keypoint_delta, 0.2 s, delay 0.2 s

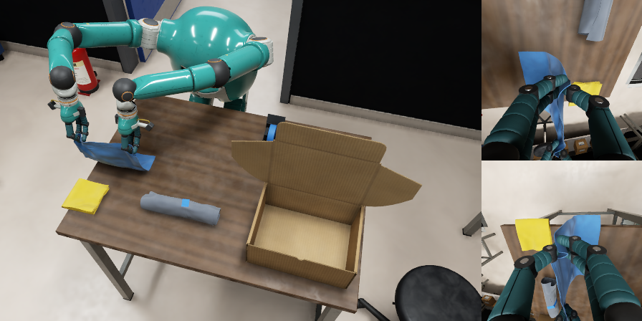R -549 1027 859, -5 98 -19, 24 20 95, 0, tips 0 -5 145, 12 0 145, -12 5 148. L -363 1028 810, -11 98 -18, -24 -20 -95, 0, tips 0 4 145, 12 0 146, -12 -4 147. Base. Camera 1184, 1 80 60, 100 -1 0

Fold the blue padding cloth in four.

R496540476491494484491497483t500526484i500483490m500475485 L493540476497495483497498482t500475484i500519489m500522488
